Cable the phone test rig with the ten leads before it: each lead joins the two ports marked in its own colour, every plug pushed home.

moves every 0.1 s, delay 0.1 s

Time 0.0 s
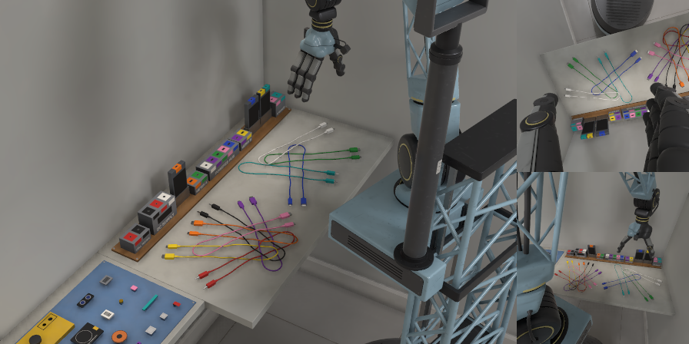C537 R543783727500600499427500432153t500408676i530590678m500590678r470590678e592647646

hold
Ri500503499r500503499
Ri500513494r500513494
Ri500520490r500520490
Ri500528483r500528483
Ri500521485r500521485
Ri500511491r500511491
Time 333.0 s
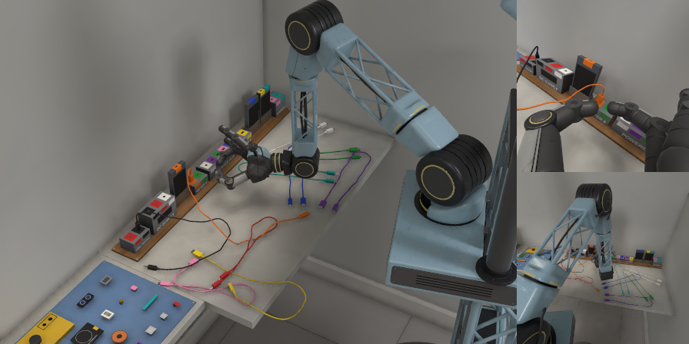C537 R469839694405525517507466594013t500481658i530625657m500517660r470625657e535702667

R539492482511504472500
R541494481510503470500e505444439
R541497481509502468500e507448436
R541499481507501466500e511453438
R542501481504499466500e514460445
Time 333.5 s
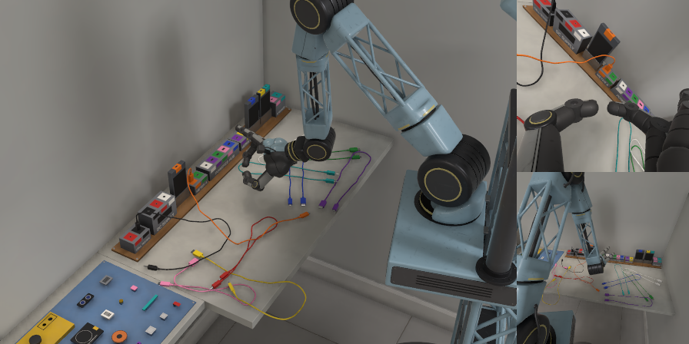C537 R491836685429564530489448585013t500481658i530625657m500517660r470625657e538676639

R542505482500498467500
R541508482498497468500e511478465
R539511484495496471500e511486483
R536514485493496474500e514492505
R534516488493496476500
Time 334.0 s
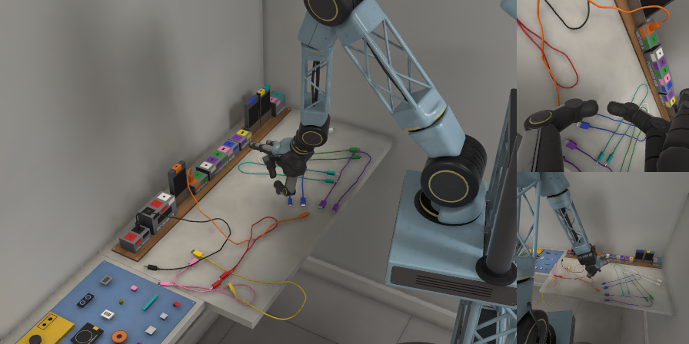C537 R513841675469592525460464584013t500481658i530625657m500517660r470625657e545665627

R532521489492495480500
R529526489491495483500
R524528491492497487500
R515525494495498493500
R506518496
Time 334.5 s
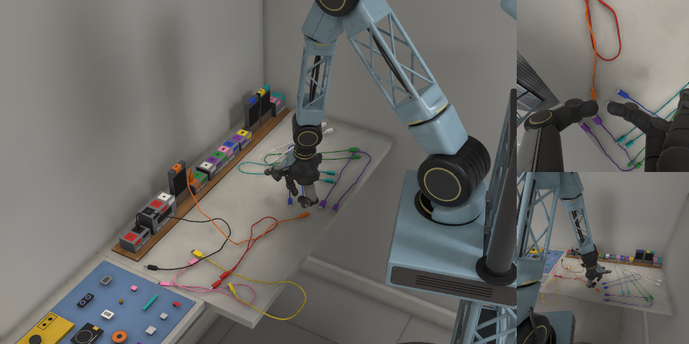C537 R529853669497599511447489584013t500481658i530625657m500517660r470625657e547671643

R502509499
hold
hold
hold
hold
hold
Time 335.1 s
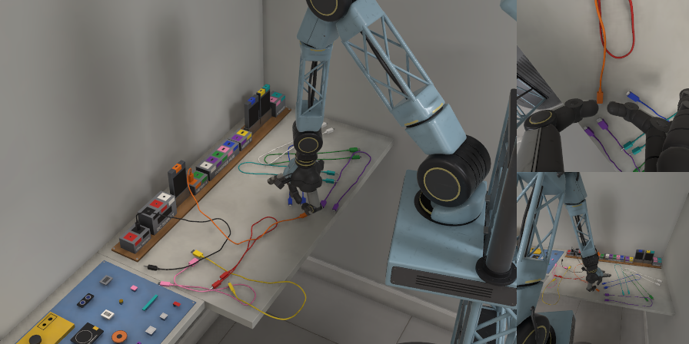C537 R530856669497599510446490584013t500481658i530625657m500517660r470625657e545673644

hold
R498504498
R496508497
R494511496
R495511496
R496510496500499500500
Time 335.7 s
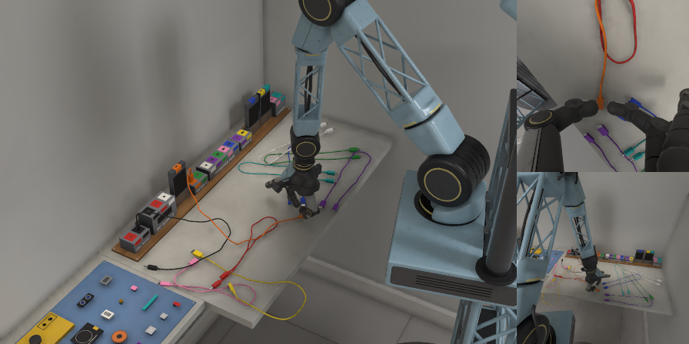C537 R528860668497599510446490584013t500481658i530625657m500517660r470625657e540677643

R497510497
R498509498
R499509499
R499508500
R499507500
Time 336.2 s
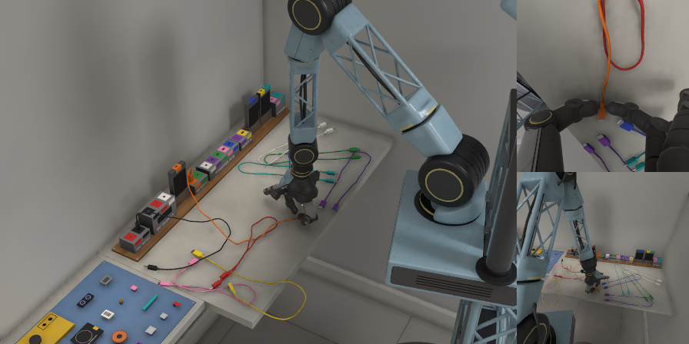C537 R527865667497599510446490583013t500481658i530625657m500517660r470625657e534681642

R500505500
R500505500
R500504500
R500503500
Rt500499501
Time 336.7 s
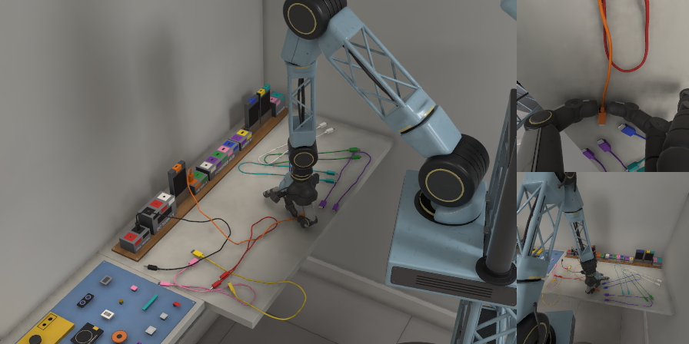C537 R527867667497599510445490583013t500481657i530625657m500517660r470625657e532683642

hold
R500502500500500500500t500498502
hold
Rt500498503
Rt500497503
hold
Rt500497503
Rt500497504
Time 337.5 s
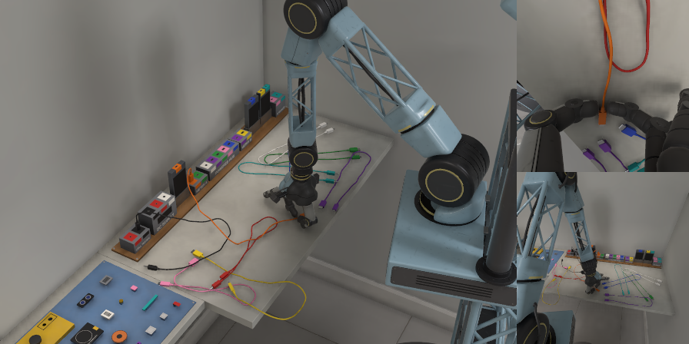C537 R527867667498600510445491583013t500481657i530625657m500517660r470625657e533683642

Rt500496504
R500501500t500499503m500498500
Rt500503501m500495500
R500502500t500504501
Rt500504500m500495500
Rt500503501m500495500
Rt500503501m500495500
